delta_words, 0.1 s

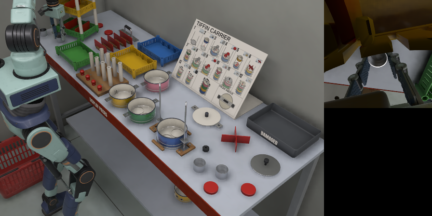R -583 971 1856, 0 100 1, 89 0 -45, 42. Base. Camera 1011, 0 63 78, 100 0 0

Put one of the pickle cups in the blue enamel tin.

R up 9 tipaway 0 close 9 B500500500
